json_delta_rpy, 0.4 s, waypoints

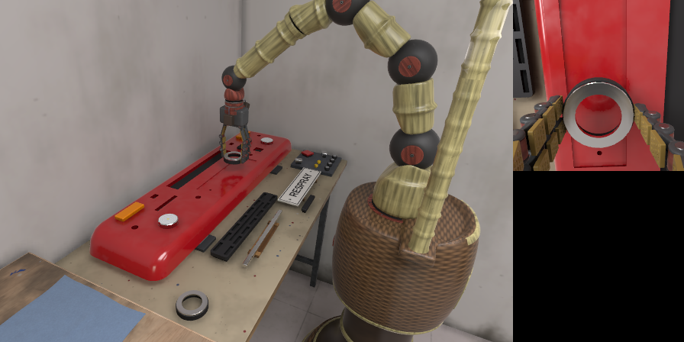R 617 -31 957, 0 -1 -100, 100 1 0, 76. Base. Camera 69 958 1471, 37 -81 -46, -90 -43 3

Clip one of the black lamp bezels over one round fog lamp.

{"arm": {"position": {"x": 0.4, "y": 150.2, "z": -0.5}, "rotation": {"roll": 0.6, "pitch": 0.0, "yaw": 0.1}, "grip": 0.51}, "base": {"forward": 0.1, "left": 0.0, "turn_left": 0.0}}
